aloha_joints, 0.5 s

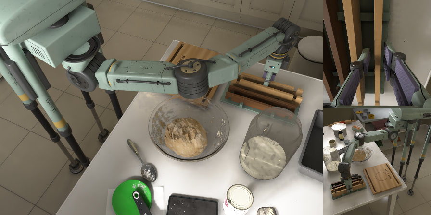R joints -14 99 -95 59 100 -90 62, 705 452 51, 0 0 -100, -18 98 0, 24. Torso joints 598. Base. Camera 854 -354 912, -39 44 -81, 80 60 -6
[-0.245, 1.726, -1.662, 1.026, 1.746, -1.576, 1.079, 0.20, 0.598, 0.000, 0.000, 0.000]

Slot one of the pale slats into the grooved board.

[-0.246, 1.726, -1.662, 1.025, 1.747, -1.577, 1.078, 0.00, 0.598, 0.000, 0.000, 0.000]
